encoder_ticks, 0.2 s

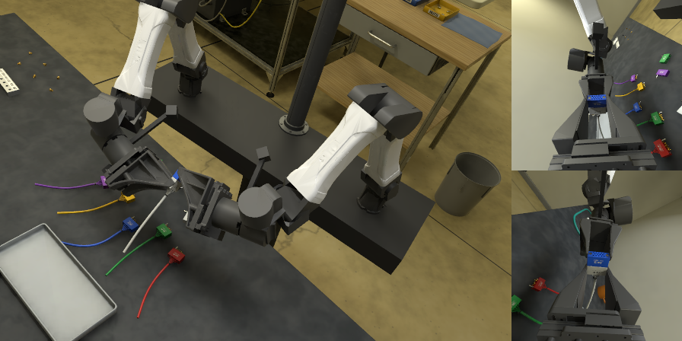R joints 17 30 114 -37 30 109, 462 -6 1001, 22 96 -15, 58 0 82, 31. L joints 17 25 117 -34 28 111, 437 7 1019, 17 -97 -15, -62 1 -79, 31. Camera 922 369 1659, -65 -30 -70, -57 80 19
2236,2395,3341,1628,2393,3291,31,2242,2333,3384,1658,2370,3313,31

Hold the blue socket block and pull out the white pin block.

2236,2395,3338,1634,2394,3291,26,2241,2335,3382,1658,2368,3312,26
